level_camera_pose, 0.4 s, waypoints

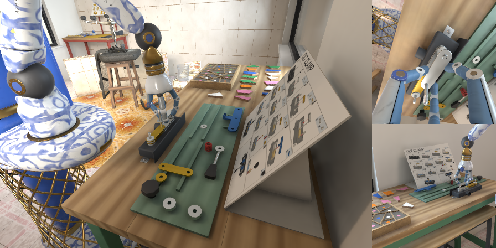R -91 320 590, 8 100 -3, 92 -9 -37, 40, tips 0 -20 146, 27 17 146, -28 17 145. Base. Camera 1246, -3 52 85, 100 6 0
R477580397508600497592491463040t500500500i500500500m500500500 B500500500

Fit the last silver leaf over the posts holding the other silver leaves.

R477583397508600497592491463025t500510496i500494499m501492498
